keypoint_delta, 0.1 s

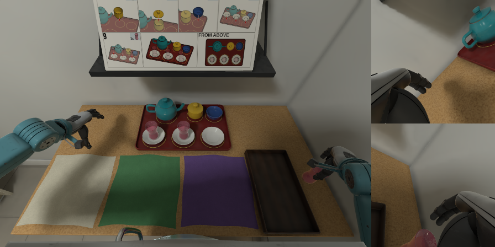R 448 507 216, 8 99 9, 65 -12 75, 71, tips 15 4 124, 21 90 126, 4 89 125. L -357 522 370, 1 98 17, -9 17 -98, 96, tips 16 18 119, 21 -111 121, 4 -112 122. Base. Head 0 52. Camera 615, 0 79 61, 100 0 0

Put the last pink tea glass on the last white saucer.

R509500495495501498505499502t500500500i500499500m500500500 L500500500t500500500i500500500m500500500 B500500500
